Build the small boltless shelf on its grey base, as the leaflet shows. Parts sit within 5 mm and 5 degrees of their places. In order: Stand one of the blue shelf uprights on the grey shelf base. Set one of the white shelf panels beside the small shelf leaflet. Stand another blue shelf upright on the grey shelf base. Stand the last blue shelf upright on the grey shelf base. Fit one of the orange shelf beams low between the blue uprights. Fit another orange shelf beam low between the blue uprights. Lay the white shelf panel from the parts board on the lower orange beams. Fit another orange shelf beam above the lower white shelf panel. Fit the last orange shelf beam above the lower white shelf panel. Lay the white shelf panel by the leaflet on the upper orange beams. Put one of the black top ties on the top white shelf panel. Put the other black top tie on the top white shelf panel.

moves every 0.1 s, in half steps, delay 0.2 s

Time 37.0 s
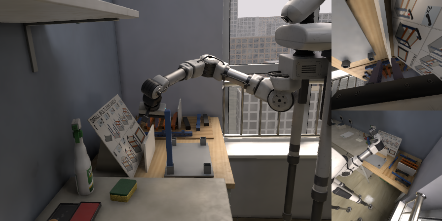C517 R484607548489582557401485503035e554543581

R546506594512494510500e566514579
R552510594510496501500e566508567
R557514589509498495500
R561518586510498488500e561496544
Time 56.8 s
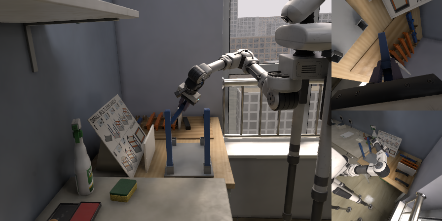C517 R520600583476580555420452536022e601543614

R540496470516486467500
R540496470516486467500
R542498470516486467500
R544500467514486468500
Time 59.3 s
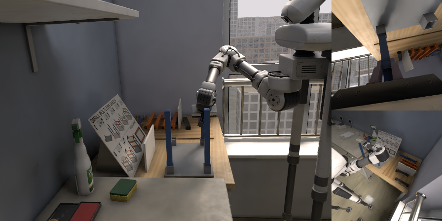C517 R541616568505569572400501506022e576540601

R500518500
R500510500
hold
R500502500498500500500
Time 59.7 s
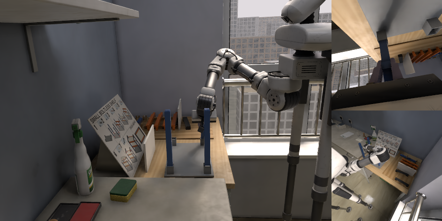C517 R541620568505569572400501506022e574543601

hold
hold
R500502500500500500514
hold
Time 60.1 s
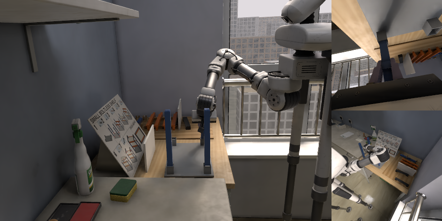C517 R542620568504569572400500506022e575543601

hold
R500502500
R499498496
R500484484
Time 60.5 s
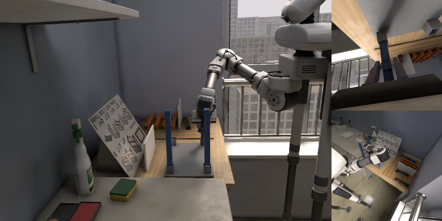C517 R541620568504569572400500506036e575543601

R498470470
R497462462
R493462463500500502500
R479470477501500506500
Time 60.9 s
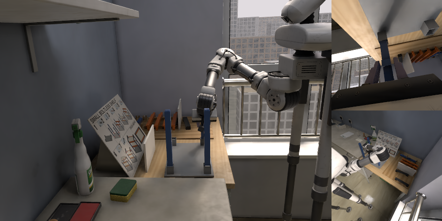C517 R541615563504569572400500506036e572540598

R459484494501500508506
R433498512502498514500
R411504525503498518500
R404504534503498518500
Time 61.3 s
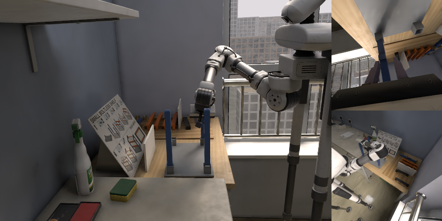C517 R534611560501569572400495505036e570539595

R404502538502496516500
R407498544502498512500
R411492545499498506500
R422490546
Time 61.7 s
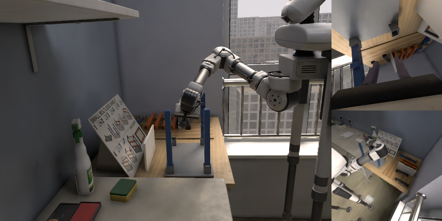C517 R514611567492567573401483504042e568540594

R433490542500500498500e490514501
R450492533
R467496523500500498500
R484498512
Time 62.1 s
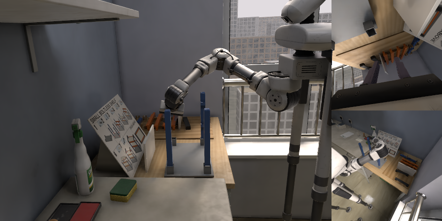C517 R497609577492568573401484504042e565543594

hold
hold
hold
B500499500
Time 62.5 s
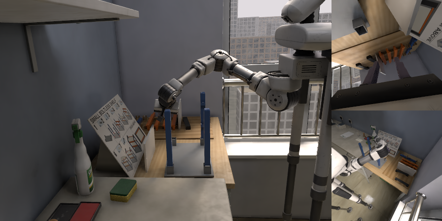C517 R495609579492568573401484504042e565543594

B501495500
B503489500
B505481500
B507474500
B509468500
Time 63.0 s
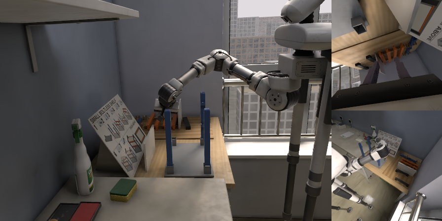C517 R495609583492568573401484504042e565543598

B510464500
B511462500
B511461499
B511462499
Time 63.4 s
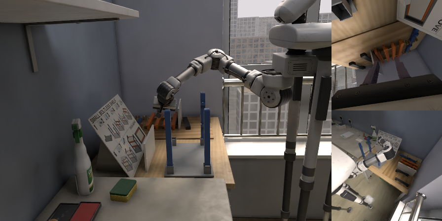C517 R492609599492568573401484504042e562543614

B510465500
B509470500
B507475500
B505482500
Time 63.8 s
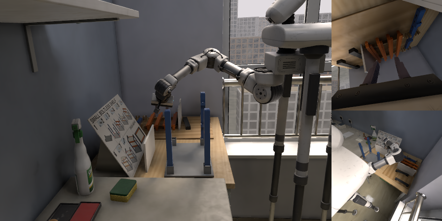C517 R489609615492568573401484504042e559543630

B503489500
hold
hold
R485496510500500498500 B500500500
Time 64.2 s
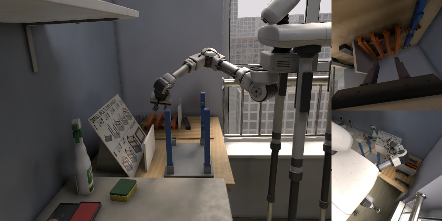C517 R488609621492568573401484505042e559543636

R467492525499502494500
R451492541499502490500
R442492549498502488500
R435496556498504488500
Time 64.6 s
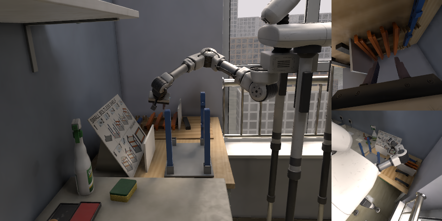C517 R484608624495569573401487506042e556544634

R430502561500504488500
R429512565500502488500
R431522565499502490500
R432532562
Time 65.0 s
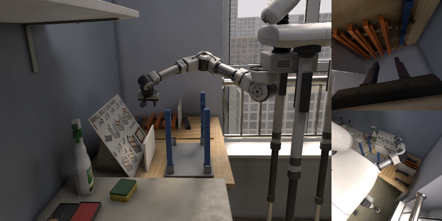C517 R467608639505569572400498509042e548550628

R436542558502500500500
R444548548502500500500
R459552536
R477554520
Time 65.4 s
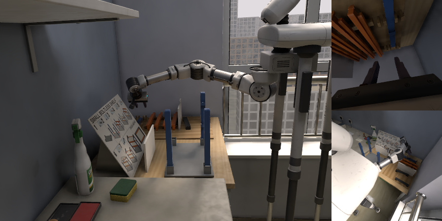C517 R455615650508569571401501510042e539562620

R491556505
R498550500
R500538500500500502500
R498520500
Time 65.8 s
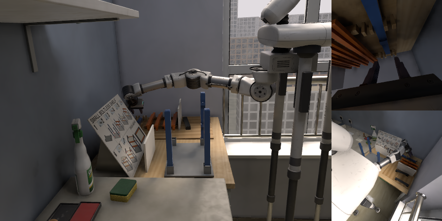C517 R451626653508569572401501510042e536571616

R500508500
hold
hold
R498516500
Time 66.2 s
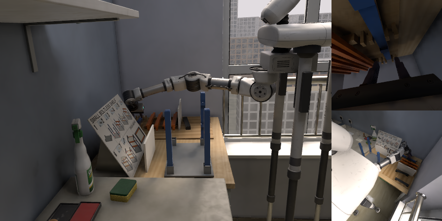C517 R451630653507569572401500510042e536572617

R498534500
R498544500
R500542500
R500532500
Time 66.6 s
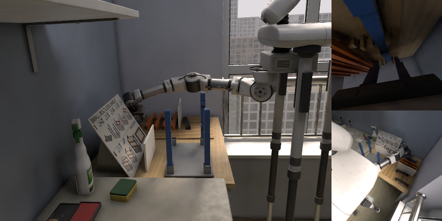C517 R451636653507569572401500510042e535576616

R500524500
R500514500
R500506500
hold
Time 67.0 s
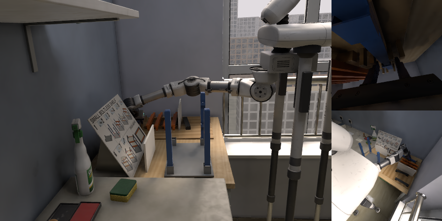C517 R451642653507569572401500510042e534579615

R500500500500500500469
hold
hold
hold
hold
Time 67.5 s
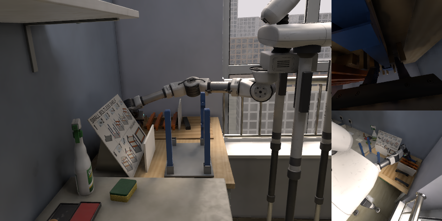C517 R451642653507569572401500510028e534579615

hold
R500498500
R500490500
R500478502
